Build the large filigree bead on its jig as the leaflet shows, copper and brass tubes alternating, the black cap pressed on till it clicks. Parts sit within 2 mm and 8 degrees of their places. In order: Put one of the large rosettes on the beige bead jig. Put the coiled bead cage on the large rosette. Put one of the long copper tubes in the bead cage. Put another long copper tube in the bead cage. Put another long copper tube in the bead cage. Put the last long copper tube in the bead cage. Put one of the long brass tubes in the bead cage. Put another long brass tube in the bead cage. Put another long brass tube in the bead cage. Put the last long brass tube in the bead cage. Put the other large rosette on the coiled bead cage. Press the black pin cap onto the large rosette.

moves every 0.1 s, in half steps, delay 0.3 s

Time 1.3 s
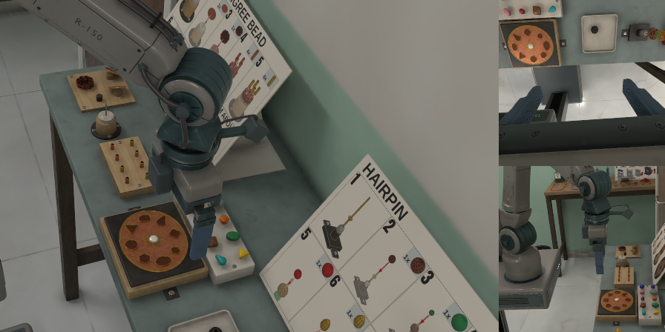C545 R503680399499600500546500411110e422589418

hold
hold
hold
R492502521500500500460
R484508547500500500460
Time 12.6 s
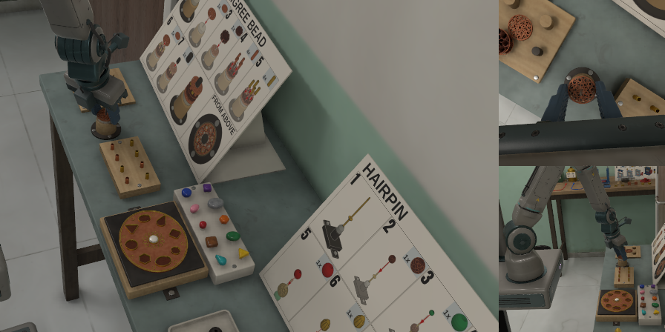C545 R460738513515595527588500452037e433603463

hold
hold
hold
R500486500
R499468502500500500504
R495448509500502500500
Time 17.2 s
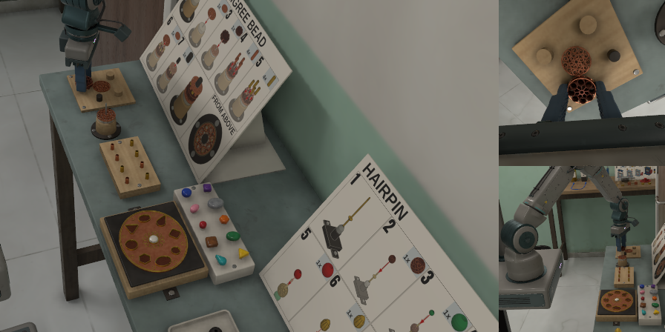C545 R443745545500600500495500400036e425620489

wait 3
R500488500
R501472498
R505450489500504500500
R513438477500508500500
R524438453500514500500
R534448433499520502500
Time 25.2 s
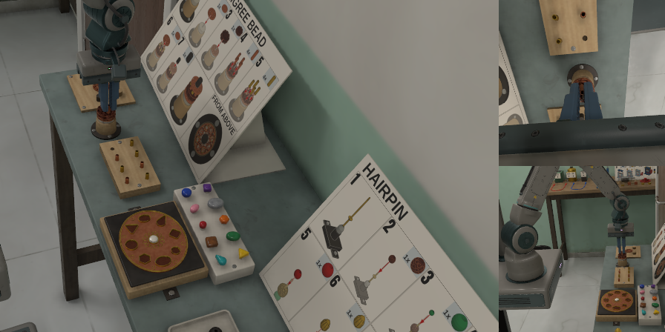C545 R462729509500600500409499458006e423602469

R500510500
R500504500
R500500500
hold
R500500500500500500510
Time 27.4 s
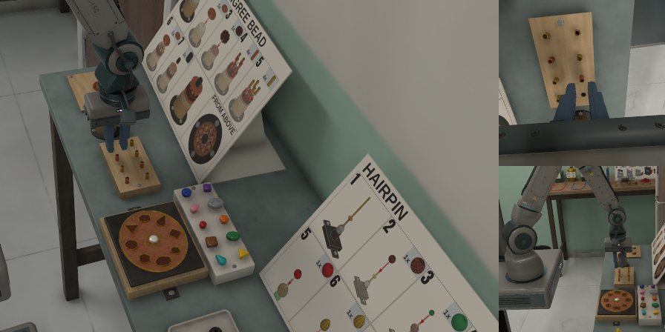C545 R469738488499600500409499458016e431602463

hold
hold
R502500501500500500490
hold
hold
hold
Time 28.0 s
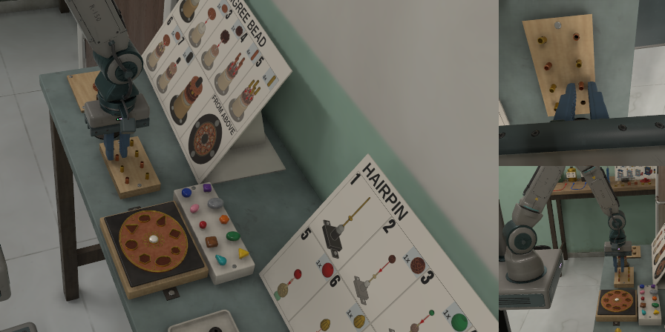C545 R469741488500600500409499458016e434604465

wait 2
R500484500
R497466503
R491446522
R485436546
R476440570
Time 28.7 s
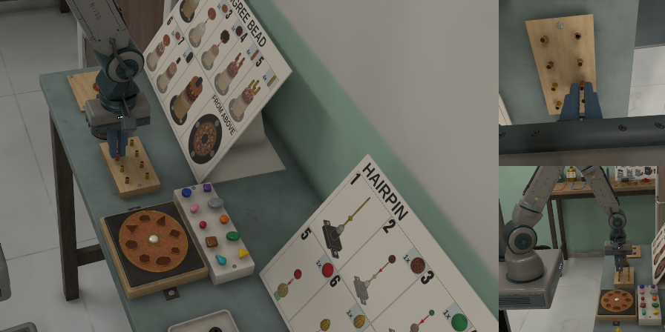C545 R469740488499600500409499458006e434604465

R469450587
R466468596
R466488594
R476514570
R487530538
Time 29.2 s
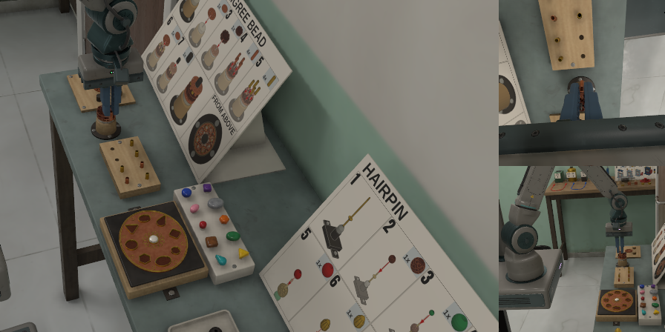C545 R463724504500600500409500458006e422599463

R496524513
hold
hold
R500500500
R500502500
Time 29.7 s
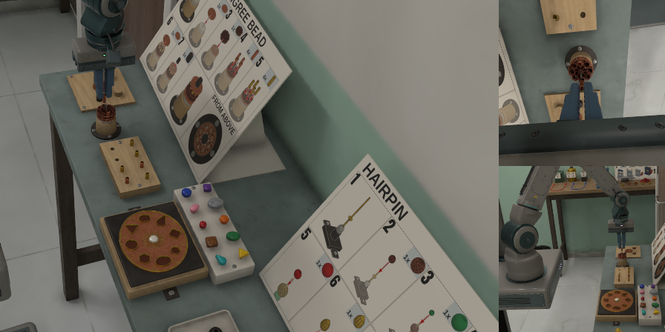C545 R458728517500600499409499458006e420604472

R500508500
R500514500
R500516500
R501516498
R501516498
R500516500
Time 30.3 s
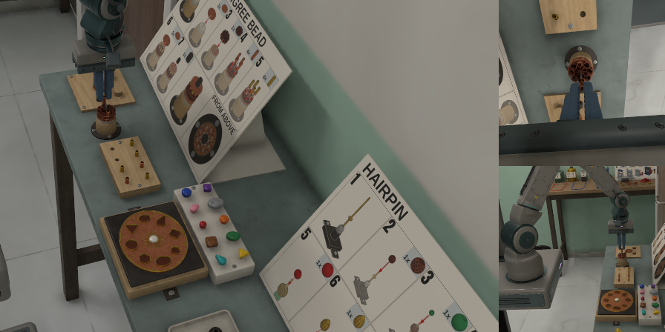C545 R458729517500600500409499458006e421604473

R500510500
hold
hold
R500500500
R500500500500500500505
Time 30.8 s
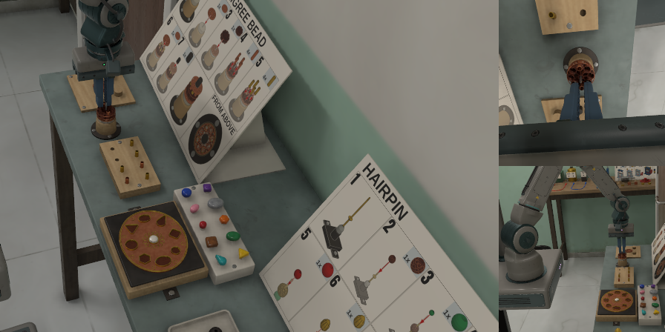C545 R458733517500600499409499458006e422606475

hold
hold
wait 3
R500484500
R501470496500496500505
R511464482500478500500
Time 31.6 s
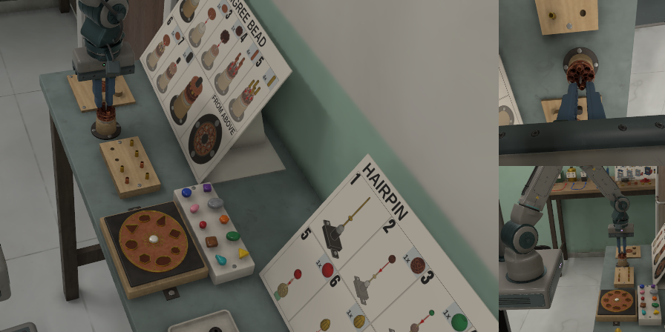C545 R458733516500600499409499458011e422606475

R520468466500456500500
R526476460500442500500
R527486458500436500500
R527494458500434500500
R526498460500434500500
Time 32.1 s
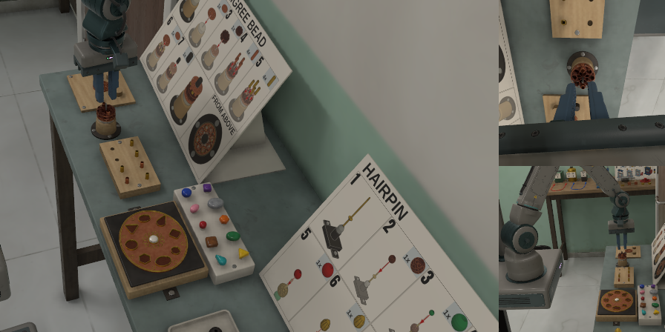C545 R460727514500600499414500448016e422602469

R524498461500436500500
R523498463500436500500
R523498463500434500500
R524500459500434500500
R527502458500434500500
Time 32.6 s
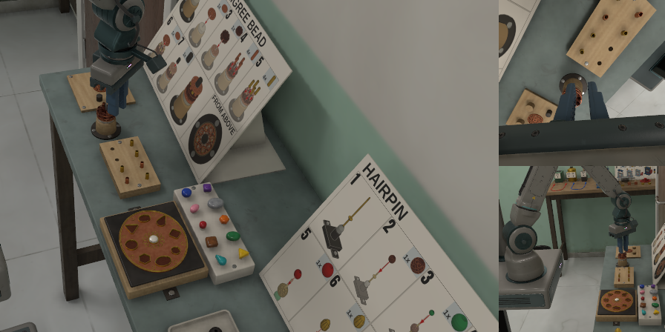C545 R467725502500600500463500407016e429599460

R529502456500436500500
R527502458500444500500
R524500461500454500500
R514500475500472500500
hold
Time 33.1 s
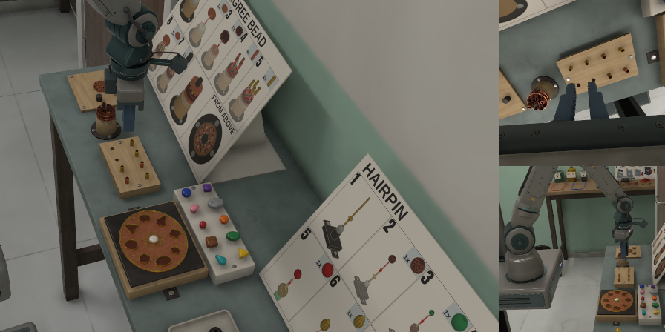C545 R474725492500600500522500402016e435598452

hold
hold
R514514494
R524532488
R525556486
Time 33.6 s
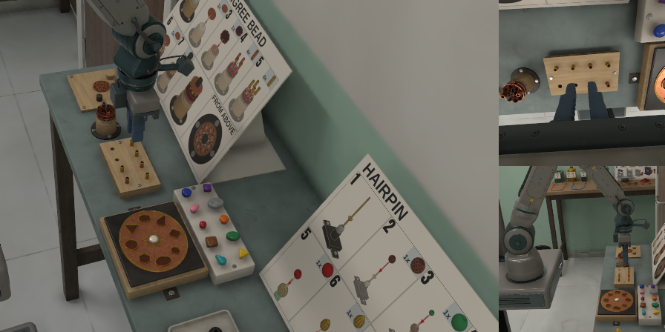C545 R477725487500600500543500410016e437598449

R515570490
R507560496
R502540499
R500518500
hold
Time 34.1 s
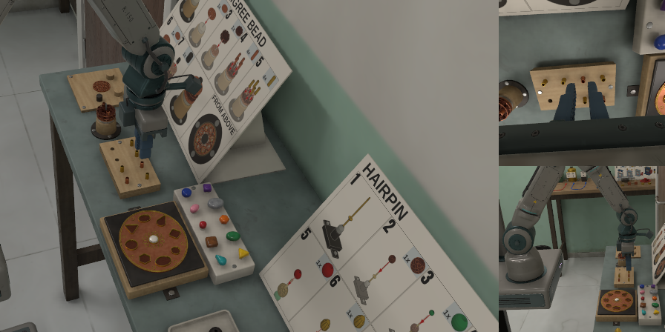C545 R482735485499600500543500410016e445603452

hold
hold
R498500499500500500490
hold
hold
hold
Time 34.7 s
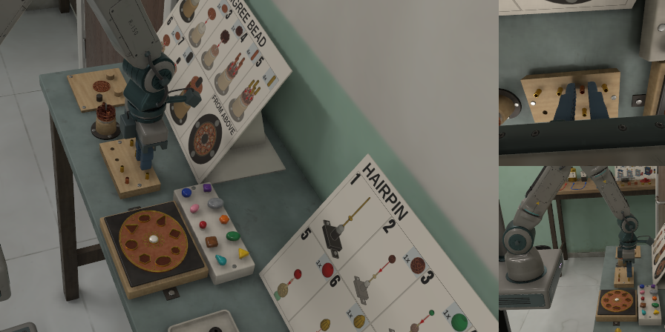C545 R482741485500600500543500409016e448606455

hold
hold
R500484500
R499466504
R485448525
R468442551
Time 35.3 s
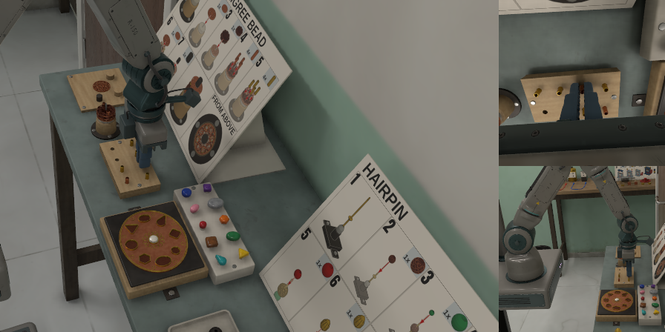C545 R482740485500600500543500410006e448606455

R455450576
R447464589
R444478594
R444488592
R457502571e491512533
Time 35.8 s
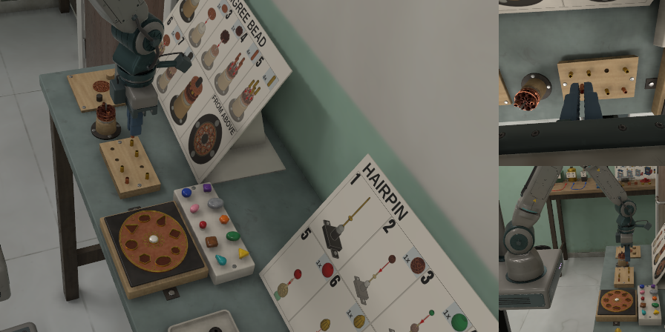C545 R475728496500600500542500409006e439601454

R472514546e501514525
R489512522
hold
R500500500
hold
